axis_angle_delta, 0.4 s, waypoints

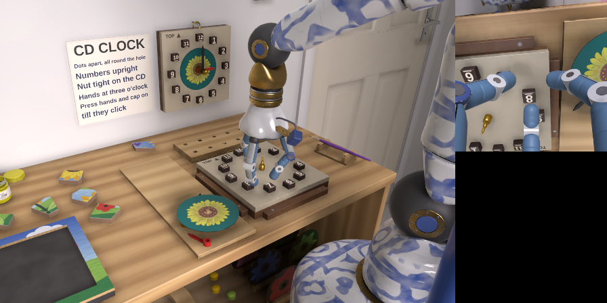R 341 102 91, 0 0 -100, 57 82 0, 37, tips 0 -26 146, 23 13 147, -23 14 146. Base. Camera -166 559 489, 71 -53 -46, -58 -81 3

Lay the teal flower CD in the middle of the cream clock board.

position: 0.6 11.0 -0.8; rotation: 0.04 0.00 -1.00 7.7; gripper: 3.8; thumb: 0.0 -0.1 0.0; index: 0.1 0.0 0.0; middle: -0.1 0.0 0.0
base: 0.0 0.0 0.0
